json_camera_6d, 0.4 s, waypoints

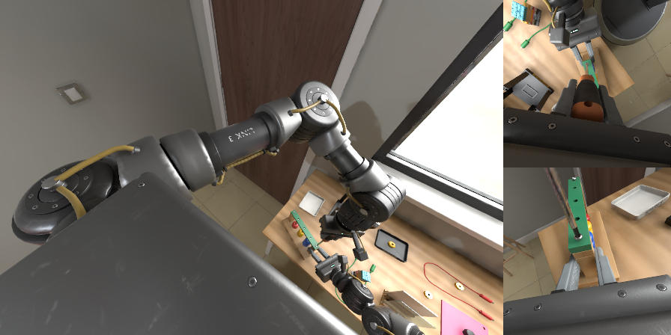R 272 357 736, -37 -34 87, 91 -33 26, 24. L 271 239 585, 0 62 79, -99 -9 7, 32. Base. Camera 872, 0 -62 -79
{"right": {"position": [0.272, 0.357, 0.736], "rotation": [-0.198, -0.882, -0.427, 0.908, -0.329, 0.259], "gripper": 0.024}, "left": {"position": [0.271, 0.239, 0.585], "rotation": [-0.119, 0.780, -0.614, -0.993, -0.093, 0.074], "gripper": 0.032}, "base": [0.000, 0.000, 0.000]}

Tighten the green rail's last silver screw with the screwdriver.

{"right": {"position": [0.272, 0.357, 0.736], "rotation": [-0.198, -0.882, -0.428, 0.908, -0.330, 0.258], "gripper": 0.018}, "left": {"position": [0.272, 0.235, 0.582], "rotation": [0.543, 0.659, -0.520, -0.840, 0.427, -0.336], "gripper": 0.000}, "base": [0.000, 0.000, 0.000]}
